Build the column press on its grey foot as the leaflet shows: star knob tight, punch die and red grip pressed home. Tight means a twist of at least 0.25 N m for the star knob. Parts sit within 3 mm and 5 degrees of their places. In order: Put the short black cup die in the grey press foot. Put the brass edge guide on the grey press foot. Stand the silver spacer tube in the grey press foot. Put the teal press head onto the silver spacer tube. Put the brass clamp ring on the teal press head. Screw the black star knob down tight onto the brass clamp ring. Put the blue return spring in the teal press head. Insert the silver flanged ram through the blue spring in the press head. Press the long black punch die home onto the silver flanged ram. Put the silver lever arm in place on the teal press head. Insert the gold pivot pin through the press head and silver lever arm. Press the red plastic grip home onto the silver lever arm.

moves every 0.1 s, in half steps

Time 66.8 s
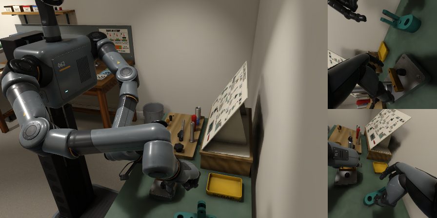C529 R502638383491599509581502559032t517513623i527580625m506544575r487540567e405592391 L491661428518584551403507522059t517505623i528402625m506457575r487460567e453592494

L498444501e530458504
L498456501e521462500
L500472500e511472499
L501486502
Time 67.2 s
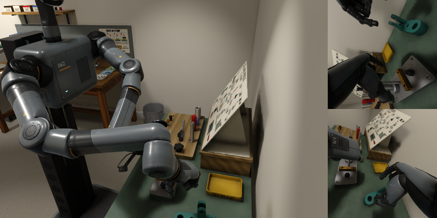C529 R502638383491599509581502559032t517513623i527580625m506544575r487540567e406592391 L491653428518584551403507522059t517505623i528402625m506457575r487460567e458584495

hold
L500500500
hold
hold
Lt500501500i500499500m500500504
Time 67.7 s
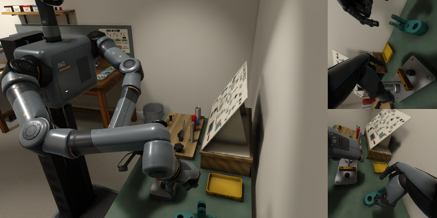C529 R502638383491599509581502559032t517513623i527580625m506544575r487540567e405592391 L491653428517584551403507522059t517505623i528402625m506457575r487460567e458583495

Lt500503500i500496500m500498521
Lt500506499i501494499m500477541
Lt500506499i501494499m500444544
Lt500504499m500446528
